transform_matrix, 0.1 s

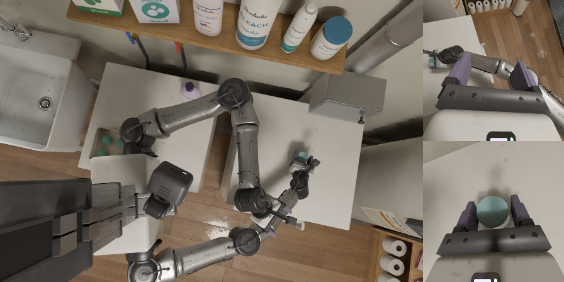R 721 121 73, 35 77 -53, 91 -41 -1, 62. L 503 -97 400, 58 -49 -65, -65 -76 -1, 80. Base. Camera 287 65 1319, 2 13 -99, 100 -7 1
right matrix: 0.224 0.911 0.346 0.721 0.483 -0.412 0.772 0.121 0.846 -0.006 -0.533 0.073; gripper: 0.062
left matrix: 0.491 -0.646 0.584 0.503 -0.421 -0.763 -0.491 -0.097 0.763 -0.005 -0.647 0.400; gripper: 0.080
base: 0.000 0.000 0.000

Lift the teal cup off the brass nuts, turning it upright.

right matrix: 0.224 0.911 0.346 0.721 0.484 -0.412 0.772 0.121 0.846 -0.006 -0.533 0.073; gripper: 0.057
